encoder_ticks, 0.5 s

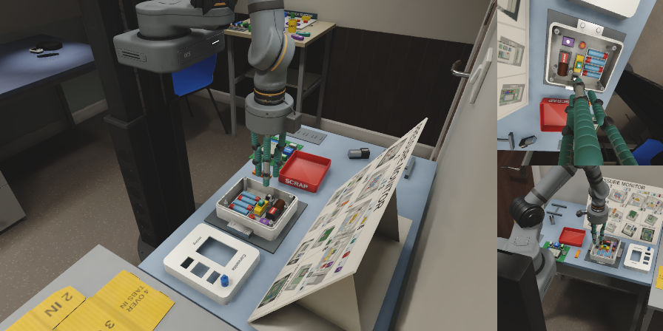R joints -16 52 48 113 -7 22 -6, 490 -159 85, -1 0 -100, -56 -83 1, 33. Torso joints 868. Base. Camera 796 -723 588, -43 68 -60, 85 53 -1
1863,2640,2599,3328,1973,2303,1976,33,868,0,0,2048

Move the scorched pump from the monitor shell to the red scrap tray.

1916,2601,2652,3175,1949,2412,2153,33,868,0,0,2048
